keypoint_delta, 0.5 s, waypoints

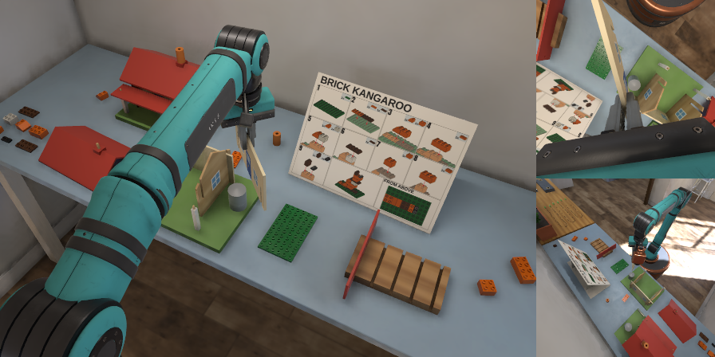R -46 678 728, 1 100 0, -95 1 -31, 5. Base. Camera 977, 0 74 68, 100 0 0

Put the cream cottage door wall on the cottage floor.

R349506558485501509510500492 B500500500
